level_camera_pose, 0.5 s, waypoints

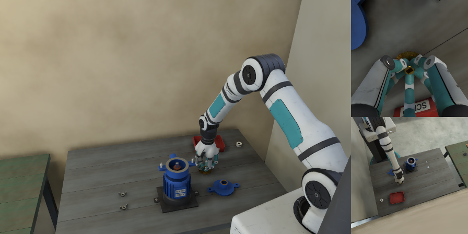R 147 868 987, 0 100 0, -23 0 97, 13, tips 0 -14 146, 14 -5 146, 9 12 147, -9 12 147, -15 -4 147. Base. Camera 890, 0 52 86, 100 -1 0
R537717497500600500477500597013t500500500i500500500m500500500r500500500l500500500 B500500500

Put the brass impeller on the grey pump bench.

R537717497500600500477500597017t500498500i501500500m501502500r499502500l498499500
